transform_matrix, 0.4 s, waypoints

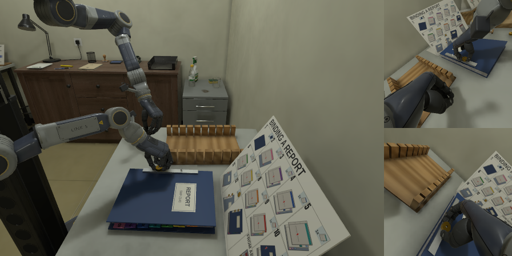R 430 -36 60, 0 1 -100, 100 6 0, 18, tips 16 29 124, 24 61 125, 7 63 125, -10 43 56, -22 42 51. L 370 144 98, -21 -21 -96, -85 52 7, 0, tips 15 -42 124, 22 -51 126, 4 -49 125, -12 -51 122, -28 -53 109. Base. Camera 519 -672 561, 4 88 -48, 100 -4 1
right matrix: -0.065 0.998 0.003 0.430 0.998 0.065 0.012 -0.036 0.012 0.004 -1.000 0.060; gripper: 0.018; thumb: 0.016 0.029 0.124; index: 0.024 0.061 0.125; middle: 0.007 0.063 0.125; ring: -0.010 0.043 0.056; little: -0.022 0.042 0.051
left matrix: -0.487 -0.849 -0.206 0.370 -0.826 0.525 -0.208 0.144 0.284 0.069 -0.956 0.098; gripper: 0.000; thumb: 0.015 -0.042 0.124; index: 0.022 -0.051 0.126; middle: 0.004 -0.049 0.125; ring: -0.012 -0.051 0.122; little: -0.028 -0.053 0.109
base: 0.000 0.000 0.000

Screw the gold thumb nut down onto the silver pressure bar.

right matrix: 0.517 0.856 0.001 0.427 0.856 -0.517 -0.003 -0.037 -0.002 0.002 -1.000 0.060; gripper: 0.003; thumb: 0.017 0.045 0.119; index: 0.022 0.054 0.123; middle: 0.006 0.054 0.121; ring: -0.010 0.044 0.055; little: -0.022 0.042 0.050
left matrix: -0.488 -0.849 -0.205 0.370 -0.826 0.525 -0.207 0.145 0.283 0.069 -0.957 0.098; thumb: 0.015 -0.044 0.123; index: 0.021 -0.049 0.125
